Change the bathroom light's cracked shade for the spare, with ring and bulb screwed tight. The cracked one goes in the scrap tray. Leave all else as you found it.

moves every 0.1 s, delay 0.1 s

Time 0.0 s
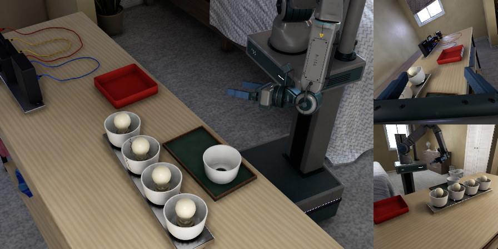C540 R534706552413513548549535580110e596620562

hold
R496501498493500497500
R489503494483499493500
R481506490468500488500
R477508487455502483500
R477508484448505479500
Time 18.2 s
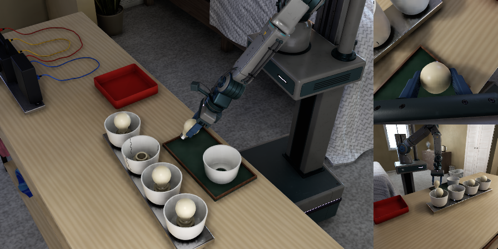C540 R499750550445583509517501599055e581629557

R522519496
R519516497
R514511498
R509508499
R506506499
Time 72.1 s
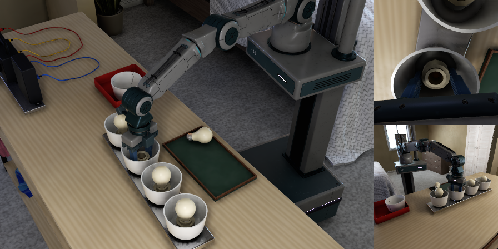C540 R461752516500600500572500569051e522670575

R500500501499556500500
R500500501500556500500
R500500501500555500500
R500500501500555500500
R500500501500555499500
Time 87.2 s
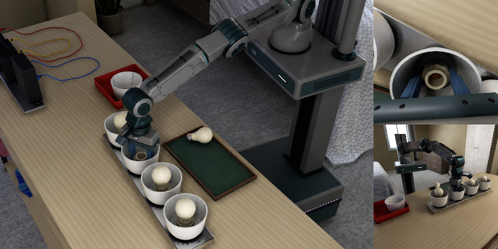C540 R461753516500600499411500546051e528671568

hold
R500500500500502500510
hold
hold
hold
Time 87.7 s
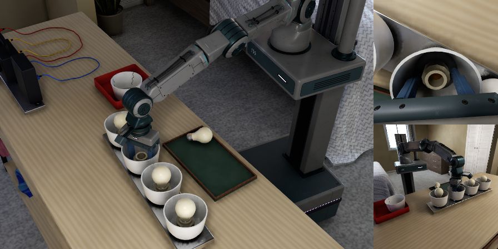C540 R461753516500600499412500547060e528671568

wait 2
R500492501
R500483501
R501469500500499500500
R502462501500496501500
R506460502498481504500e518452495
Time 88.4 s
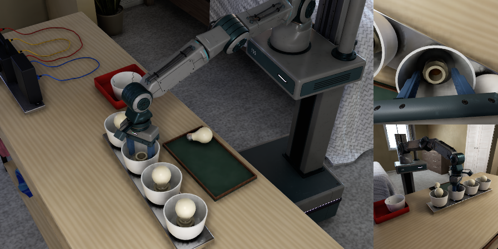C540 R461747516500600499412500547060e529666568

R512465505496464507500
R517475507496452509500
R518484509498447511512
R519492510500445513500
R520494510501445514500
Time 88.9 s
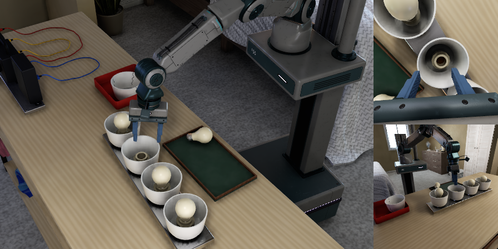C540 R466732518490599491401489488062e539639569

R522496511502445515500
R522498512504446515500
R524501512506446515500
R525502512508446515500
R525503512510446514500
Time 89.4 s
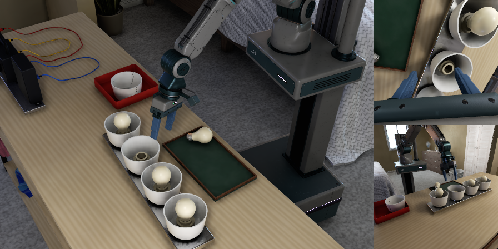C540 R477730524479596480459473413072e544620580

R525504513512447513500
R525506514513447512500
R526507514513447512500
R526508514513447512500
R526508513513447512500
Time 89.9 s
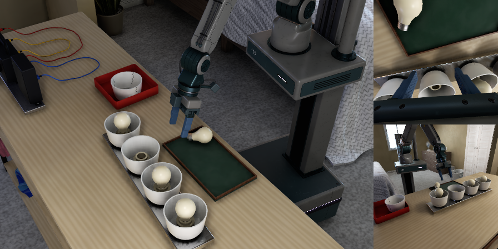C540 R491733530478595478552492415072e543612589

R525509513514448513500
R523509514516449514500
R522510514518450516500
R521510514521451518500
R521511513523452518500
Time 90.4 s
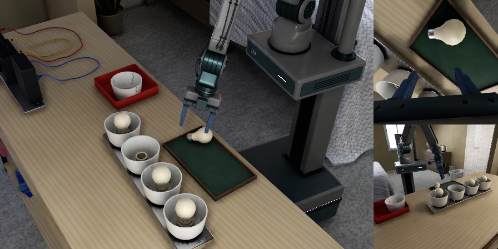C540 R503737538475595482597524493072e548609589

R520510513525454518500
R517510514528455517500
R516510513530456516500
R515511514532457515500e544516470
R515512514532460513500e539518474
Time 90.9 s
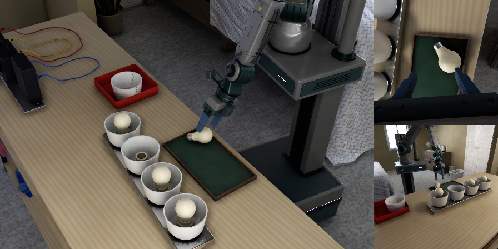C540 R512742544456590496557531576072e572612572

R511513511526469510500e529518479
R507512508518480507500e519517484
R503508505509491504500e509510491
R501503502503497501500
hold
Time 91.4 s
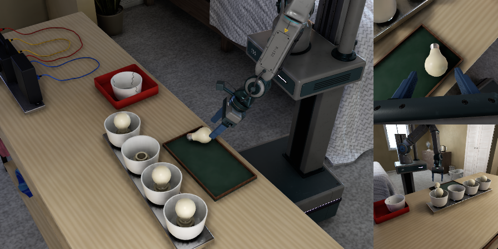C540 R517747549442582506510500599072e585620563

hold
R494507501
R488514501
R484520502
R484522502
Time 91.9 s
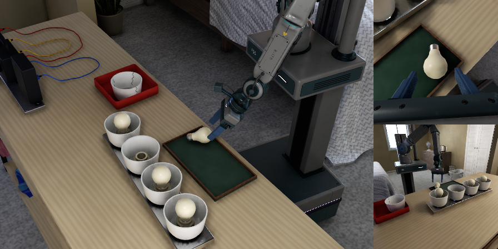C540 R515750550443582506510500599072e584623560

R487519502
R491513501
R495506500
hold
hold
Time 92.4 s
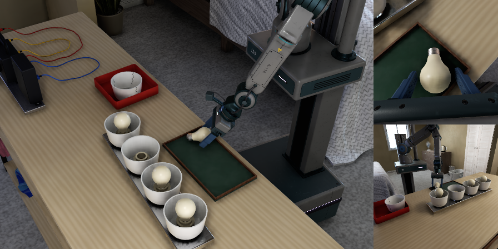C540 R509758550443582506510500599072e582632555

hold
R500500500500500500478
hold
hold
hold
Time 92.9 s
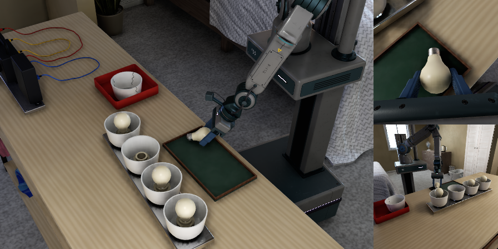C540 R509758550443582506510500599054e582632555

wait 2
R500491500
R499482499498502499500e504485508
R496469496490509495500
R493463493481518490500
R488464490475526486500e445451553
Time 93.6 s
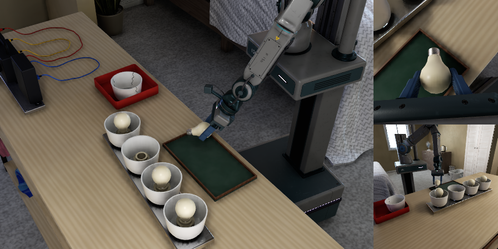C540 R508750549446584503518508598054e582625559

R486469488472531483500e442462556
R485473485473534482500e444473555
R483475484475535481500e448483552
R481476483477536481500e454491546
R476475480478541482500e464498534
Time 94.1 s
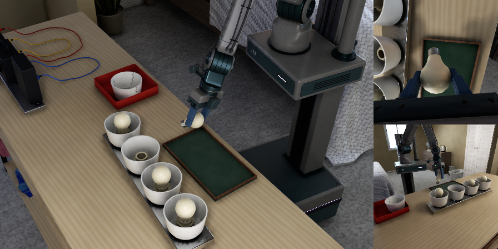C540 R501736542470594486573532561054e555608585

R470474477481548483500
R465475474483554485500
R463478473485556487500
R461481473486557492500
R459485475487557497500
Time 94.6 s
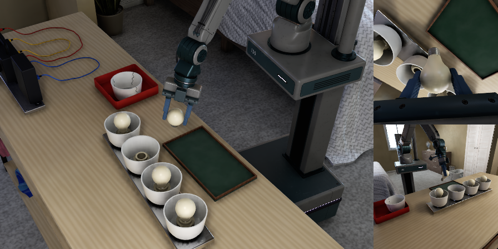C540 R485723530477595478594516471054e545609592

R458490476487556505500
R459494478487556512500
R462500480486553518500
R466506482484548520500
R476511487488532516500
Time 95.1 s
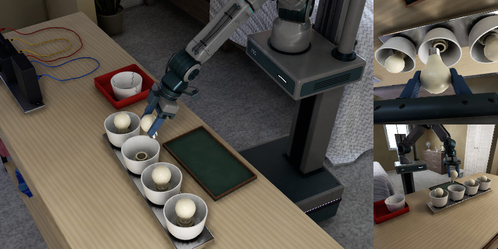C540 R464720519447585492526507404054e557624568

R486513493493517510500
R494510499497506505500
hold
hold
hold
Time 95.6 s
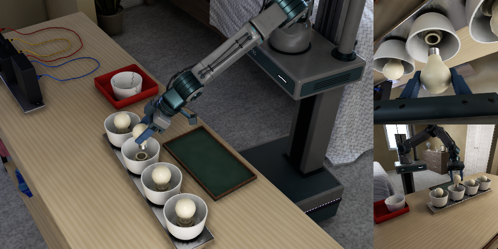C540 R459725516436576498503499400054e565639555

hold
hold
R499500501
hold
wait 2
R498508500
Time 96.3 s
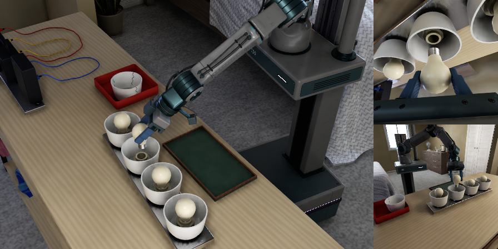C540 R459725516436577498503500400054e565639555

R495515500
R495522501
R498522500
R501521501
R500516500
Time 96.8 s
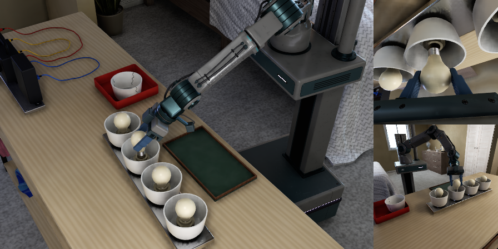C540 R457733516436577498503500400054e563644554

R500512500
R500509500
R500505500
hold
hold
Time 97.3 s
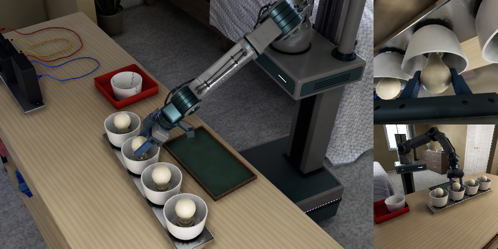C540 R457738516435576498503500400054e562648553

R500503501500500500511
hold
hold
hold
R500499500502498499500
R500499500505494497500
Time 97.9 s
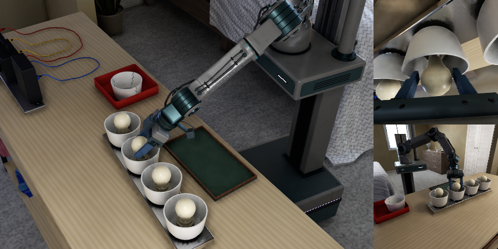C540 R457739516435576498503500400065e562648552

R501500500511487493500
R502500500517477489500
R502500500521469486500
R502500500522463484500
R502500500521459483500
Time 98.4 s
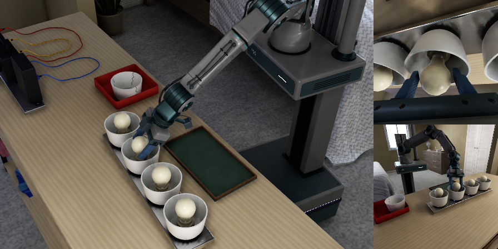C540 R458739516448585498534519408065e552643559

R503500500519457482500
R503500501516456482500
R503500501513455482500
R503501501510456483500
R502500500507458484500
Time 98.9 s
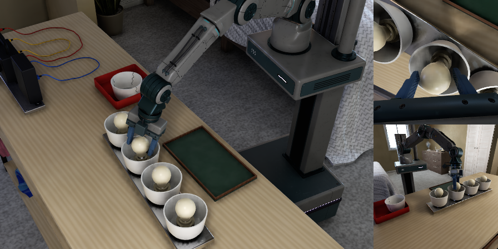C540 R460739516478598499591520465065e532646572

R502501500504466486500
R501500501502476490500
R502501501501486495500
R501500500500494498500
R501500500500499499485
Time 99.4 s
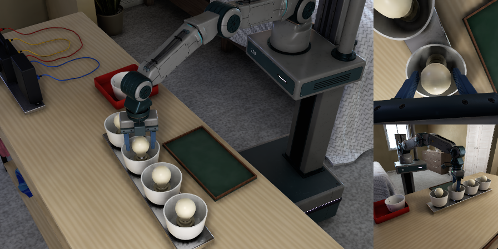C540 R461739516499600500599501517065e523660576

hold
hold
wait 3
R501501500
R501501500500502500500
R501501500500515500500
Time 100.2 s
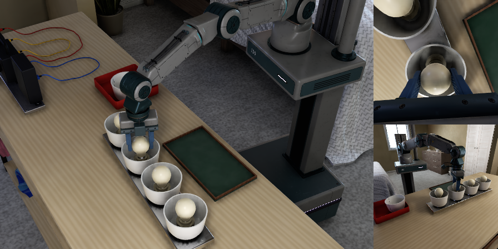C540 R461739516500600500598500518055e523660576

R501502500500530500500
R501502500499543500500
R500502500499550500500
R500502500500554499500
R500502500500555499500
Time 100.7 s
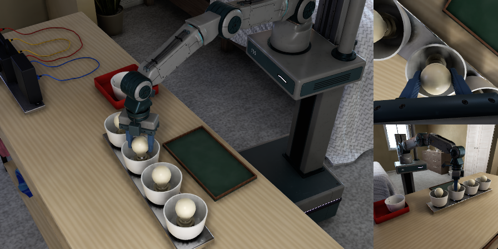C540 R461739516499600499593500464055e524659575

R500502500499555499500
R500502500499555500500
R500502500499555499500
R500502500499555499500
R500501500499554499500
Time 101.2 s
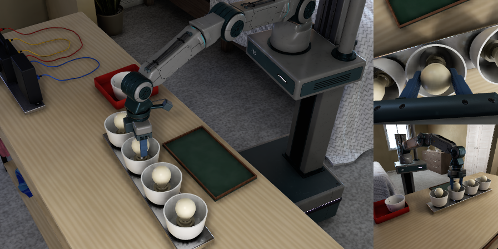C540 R461739516499600500525500403055e525660573

R500501500499555499500
R499501501499555499500
R499501501499555500500
R500501501500555500500
R500501501500555500500
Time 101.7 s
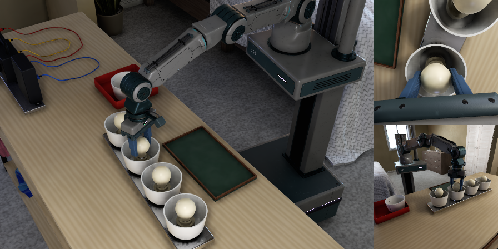C540 R461740516500600500435500424055e527661571

R500501502500555500500
R500501502500555500500
R500501502500555499500
R501501502499555499500
R501501502500555499500
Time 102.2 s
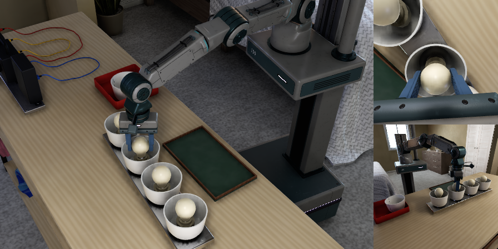C540 R461740515500600500400500509055e528662570

R501501502500551499500
R502501502500534499500
R502501502
hold
hold
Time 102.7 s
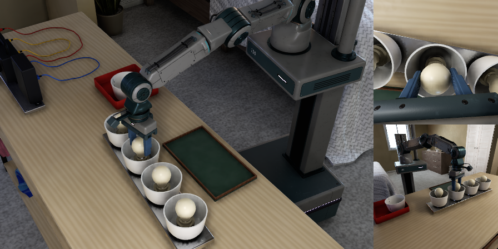C540 R460740516499600500428500570055e529662569

R502501502500500499510
hold
hold
hold
R499500500500492500500
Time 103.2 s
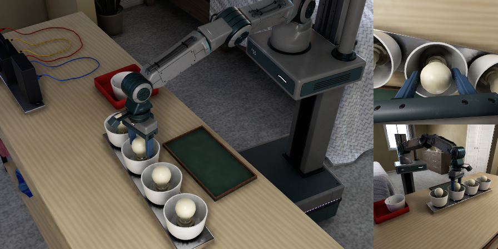C540 R461740516500600500428500570065e529662568

R500500500500478500500
R500500501501462500500
R500499500501452500500
R499499500500447501500
R500500501500445500500
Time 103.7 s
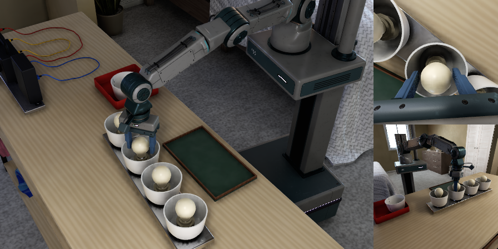C540 R461740516500600500402500521065e528662569

R500500501500444500500e501499501
R500500500500444500500
R500500499500444501500
R500499500501444501500
R500499501501444501500
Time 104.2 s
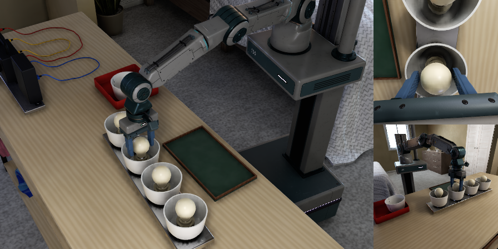C540 R461740516500600499428499431065e528661570

R500500500500445500500
R500500500500445500500
R500500500501444500500
R500499500501444501500
R500500500500444500500
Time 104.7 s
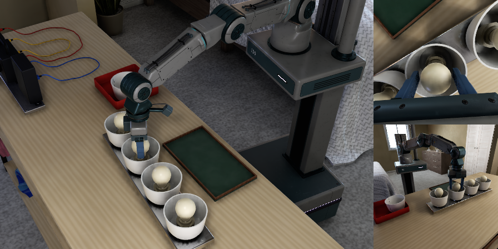C540 R461740516500600500518500402065e526661572

R500500501500445500500
R500500501500445500500
R500499500501444501500
R500499500501444501500
R500500500500444501500
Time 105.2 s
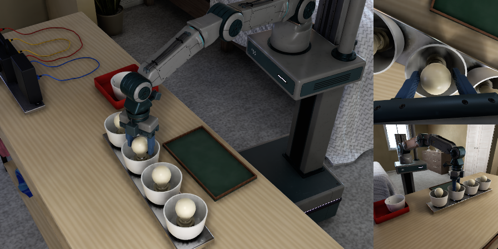C540 R461740516500600500592500460065e524661574

R500500500500445500500
R500499500500445500500
R500500500501444501500
R500500501501444501500
R500500500500444501500
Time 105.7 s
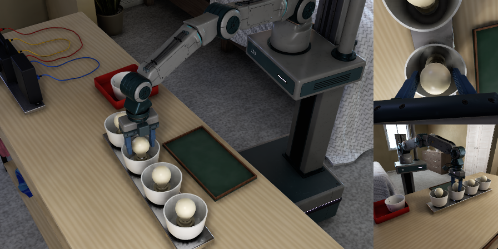C540 R461740516500600500584500554065e523661576

R500499500500445500500
R500500500501445500500
R500500500501444501500
R500500500500444501500
R500499501500444500500
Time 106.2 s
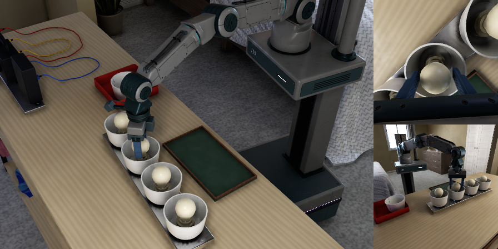C540 R461740516499600500502500600065e521661577

R500499501500445500500
R500500500500456500500
R500500500500477500500
hold
hold
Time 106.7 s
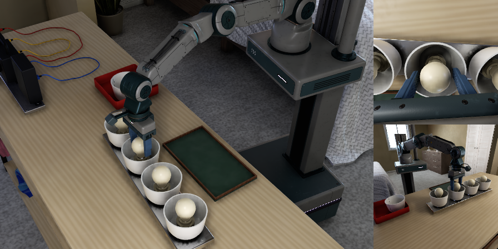C540 R461740516500600500438500578065e520661579

hold
R500500500500500500485
hold
hold
hold
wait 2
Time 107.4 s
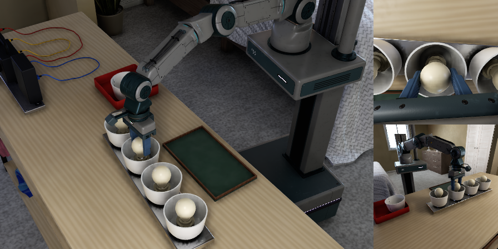C540 R461740516500600500438500578054e520662579

R500500500500515500500
R500500500500531500500
R500500500500545500500
R500500500500551500500
R500500500500554500500
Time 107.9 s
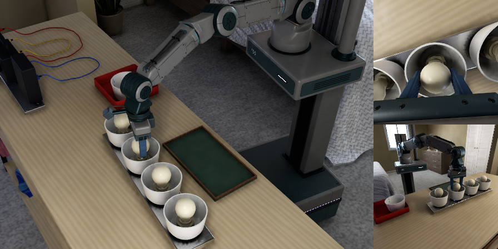C540 R461740516500600500479500598054e520661578

R500500501499555500500
R500500501499555499500
R500500501499555499500
R500500501499555499500
R500500501500555500500
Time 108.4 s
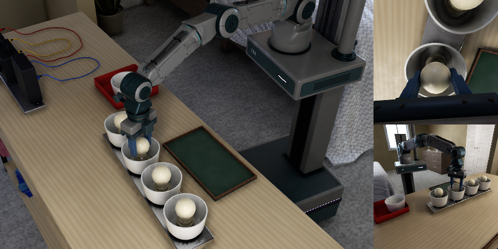C540 R461740516500600500569500573054e522661577

R500500501500555500500
R500500501500556500500
R500500501500556499500
R501500501499555499500
R501500501499555499500
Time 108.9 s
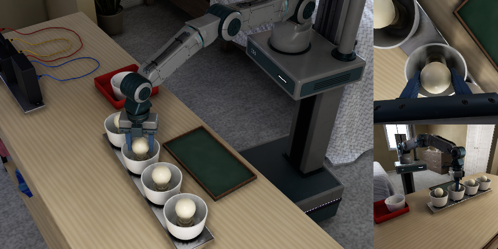C540 R461740516499600500599500484054e523661575

R501500501500555499500
R501500501500555499500
R501500501499555499500
R501500501499555499500
R501500501499555499500
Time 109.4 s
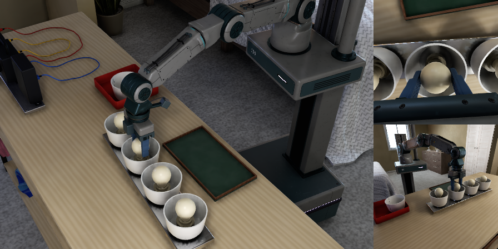C540 R460740516499600500543501410054e525661573

R501500501499555499500
R501500501499555499500
R501500501498555499500
R501500500498556499500
R501500500499556500500
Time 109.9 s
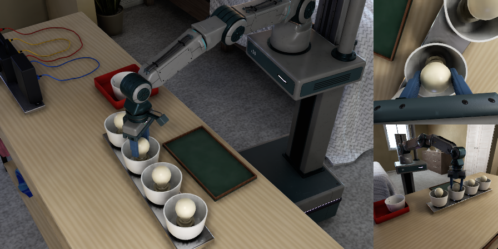C540 R461740516500600500450500414054e526662571

R501500500499555500500
R501500500499555500500
R501500500499554500500
R501500500500546500500
R501500500500537500500
